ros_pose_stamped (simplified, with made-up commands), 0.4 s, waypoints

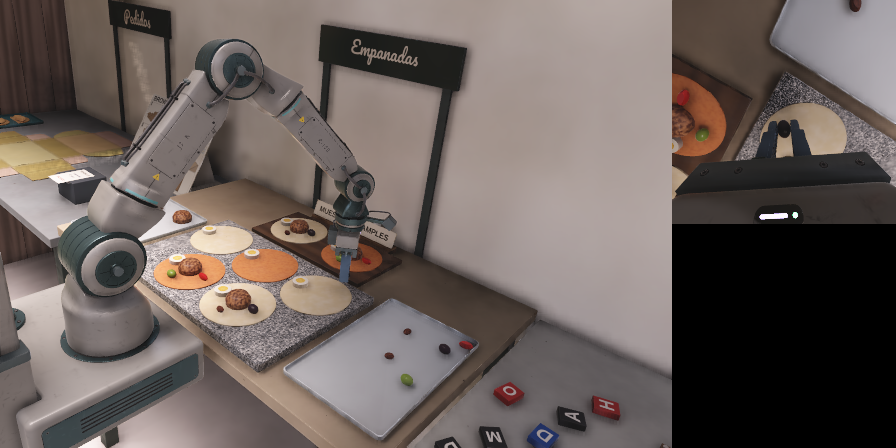R 541 -143 887, 0 -1 -100, -81 -59 1, 18. Base. Camera -276 -778 1489, 70 58 -42, 67 -74 9
pose: {position: {x: 0.5414, y: -0.1427, z: 0.8870}, orientation: {x: 0.892, y: -0.453, z: 0.000, w: 0.003}}
gripper: {position: 0.0180}
base: {forward: 0.0000, left: 0.0000, turn_left: 0.000}

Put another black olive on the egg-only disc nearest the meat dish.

pose: {position: {x: 0.5153, y: 0.0026, z: 0.8873}, orientation: {x: 0.827, y: -0.563, z: -0.001, w: 0.001}}
gripper: {position: 0.0164}
base: {forward: -0.0001, left: 0.0000, turn_left: 0.000}
